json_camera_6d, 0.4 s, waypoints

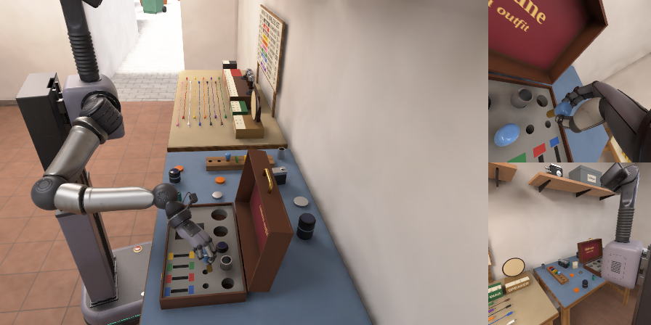R -103 258 837, 15 89 43, 74 18 -65, 19, tips 13 23 104, 20 55 105, 5 54 104, -8 36 47. Base. Camera 803, 4 -83 -56
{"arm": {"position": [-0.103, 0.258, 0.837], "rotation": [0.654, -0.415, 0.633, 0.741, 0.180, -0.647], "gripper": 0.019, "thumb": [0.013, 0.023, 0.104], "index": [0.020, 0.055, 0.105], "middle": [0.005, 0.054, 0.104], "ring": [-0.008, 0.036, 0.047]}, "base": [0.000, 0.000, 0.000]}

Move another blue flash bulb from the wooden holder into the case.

{"arm": {"position": [-0.114, 0.285, 0.825], "rotation": [0.618, -0.416, 0.667, 0.771, 0.154, -0.618], "gripper": 0.004, "thumb": [0.014, 0.031, 0.102], "index": [0.019, 0.049, 0.104], "middle": [0.005, 0.052, 0.103], "ring": [-0.008, 0.036, 0.047]}, "base": [0.000, 0.000, 0.001]}
